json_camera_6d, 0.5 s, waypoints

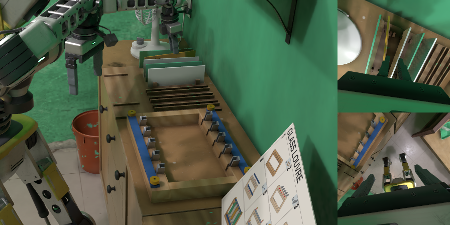R -210 -82 1358, -5 87 50, -38 45 -81, 110. L 22 -248 2091, 13 84 54, 35 47 -81, 23. Base. Camera 941, 5 -87 -50
{"right": {"position": [-0.210, -0.082, 1.358], "rotation": [0.924, 0.229, -0.307, -0.380, 0.445, -0.811], "gripper": 0.110}, "left": {"position": [0.022, -0.248, 2.091], "rotation": [0.928, -0.290, 0.235, 0.352, 0.467, -0.811], "gripper": 0.023}, "base": [0.000, 0.000, 0.000]}

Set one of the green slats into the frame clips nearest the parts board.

{"right": {"position": [-0.210, -0.082, 1.358], "rotation": [0.924, 0.229, -0.307, -0.380, 0.445, -0.811], "gripper": 0.110}, "left": {"position": [0.012, -0.275, 2.152], "rotation": [0.957, -0.258, 0.135, 0.250, 0.490, -0.835], "gripper": 0.023}, "base": [0.000, 0.000, 0.000]}
